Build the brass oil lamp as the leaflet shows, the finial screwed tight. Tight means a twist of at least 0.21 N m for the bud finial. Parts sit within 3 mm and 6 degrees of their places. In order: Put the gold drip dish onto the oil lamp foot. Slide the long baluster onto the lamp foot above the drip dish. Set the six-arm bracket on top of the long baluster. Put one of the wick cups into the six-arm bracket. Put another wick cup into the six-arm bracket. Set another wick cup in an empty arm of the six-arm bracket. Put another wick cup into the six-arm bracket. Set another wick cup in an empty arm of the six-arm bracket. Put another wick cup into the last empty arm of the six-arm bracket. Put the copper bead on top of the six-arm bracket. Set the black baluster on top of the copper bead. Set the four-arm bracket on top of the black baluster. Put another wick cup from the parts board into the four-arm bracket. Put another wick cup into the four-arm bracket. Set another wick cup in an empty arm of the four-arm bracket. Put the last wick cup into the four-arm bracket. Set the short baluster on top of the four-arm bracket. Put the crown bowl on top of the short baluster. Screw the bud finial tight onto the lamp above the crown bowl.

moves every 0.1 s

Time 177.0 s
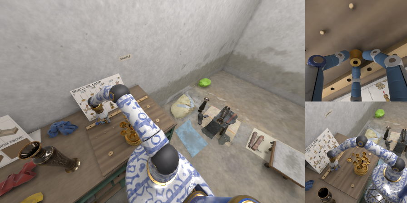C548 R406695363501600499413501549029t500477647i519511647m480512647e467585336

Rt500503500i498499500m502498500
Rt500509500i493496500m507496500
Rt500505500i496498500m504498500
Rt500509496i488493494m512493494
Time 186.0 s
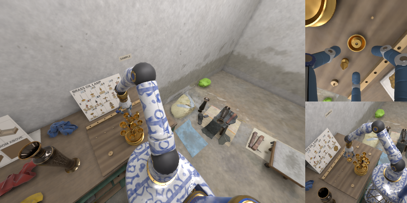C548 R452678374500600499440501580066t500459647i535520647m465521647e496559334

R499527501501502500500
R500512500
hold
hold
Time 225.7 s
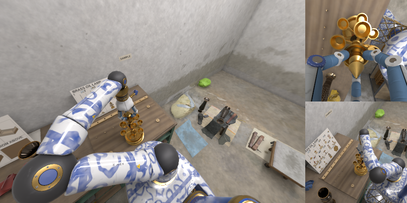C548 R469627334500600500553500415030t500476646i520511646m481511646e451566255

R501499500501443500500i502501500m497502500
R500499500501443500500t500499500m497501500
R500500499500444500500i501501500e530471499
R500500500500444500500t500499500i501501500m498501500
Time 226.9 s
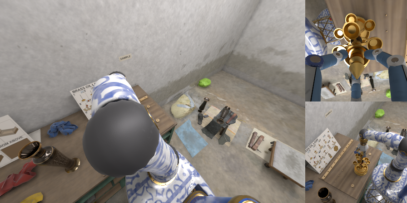C548 R469627334499600500501500600036t500474646i522513646m477513646e495534263

R500500501500444500500
R500500500500444500500
R501500499500444500500e515497509
R500499500500444500500
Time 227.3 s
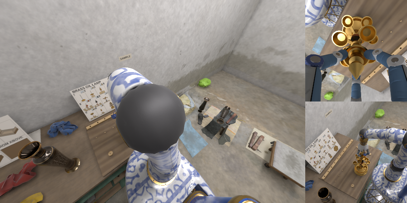C548 R469627334499600500426500567036t500474646i522513646m477513646e505531269

R500499500500443499500
R500500500500443499500
R500500500500443500500t500502500i499499500m502499500
R500500500500444500500t500508500i494496500m507496500e502500501
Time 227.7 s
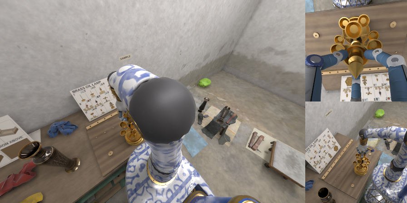C548 R469627334500600500400500498036t500474646i522513646m477513646e509531271

R500500500500446500500t500507500i495497500m505497500
R500500500500456500500t500508497i489494496m511493495
R500499500500469500500t500519490i476486485m524486485
R500499500500493500500t500529481i466480472m535480472
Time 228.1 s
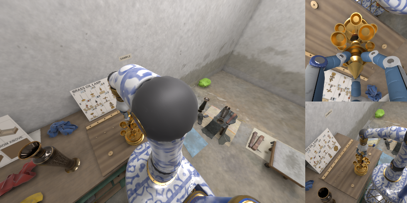C548 R469627334500600500422500437021t500481646i515510645m484509645e509531272

R500499500500516500500t500530480i466479470m536480470
R500499500500534500500m534480471
R500498500500545500500m533479471
R500498499500549500500t500529481e494500495
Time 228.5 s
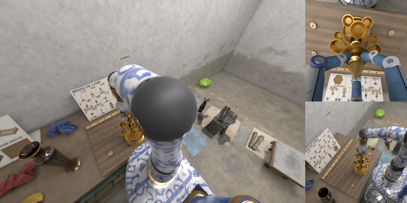C548 R469627334500600500403500476019t500482645i515509645m486510645e509531272

R500498499500550500500
R500498499500550500500
R500498499500550500500e493502495
R500498499500550500500
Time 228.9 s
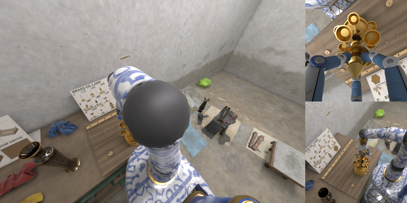C548 R469627334500600500413500549019t500482645i515509645m485510645e507531270

R500498499500550500500
R500498499500550500500e488502492
R500498499500548500500i467478471m533478471
R500498499500539500500e485504490
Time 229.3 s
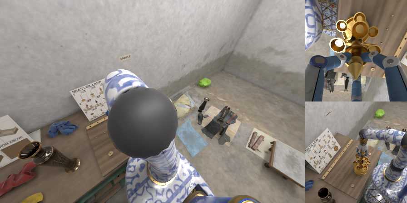C548 R469627334500600500469500595019t500482645i515509645m485510645e502532267

R500498499500528500500
R500498499500515500500
hold
hold
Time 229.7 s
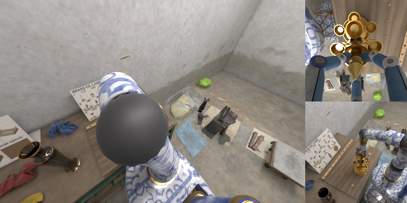C548 R469627334500600500495500600019t500482645i515509645m486510645e499533265

R500498499500518500500
R500498499500537500500e479507489
R499498499500544500500i467478470m532477471
R499498499500541501500
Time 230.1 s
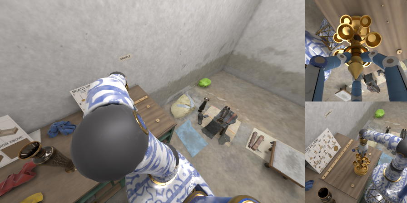C548 R469627334500600500545500590019t500482645i515509645m486510645e492535262

R499498499500525501500
R499498499500509500500
hold
hold
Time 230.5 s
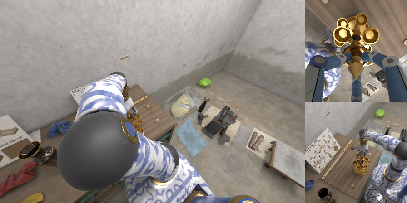C548 R469627334500600500558500582019t500482645i515509645m486510645e488537260

R499498499500518500500e485507493
R499498499500536500500
R499499499500543500500m531476471
R499498500500541501500e471518491
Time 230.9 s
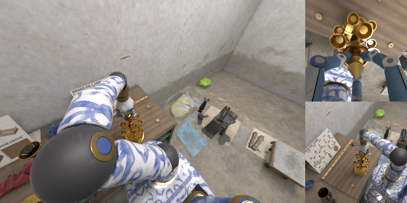C548 R469627334500600500586500550019t500482645i516508645m486510645e479541257

R498498500500525500500
R498499500500509500500m529475472
hold
hold
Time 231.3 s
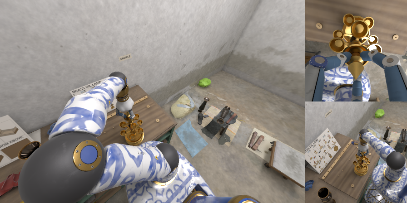C548 R469627334499600500596501529019t500482645i516507645m487511644e474544256

R498498500500512500500
R499498500500525500500
R498499500500529500500i465481470m528473472
R498499501500527500500
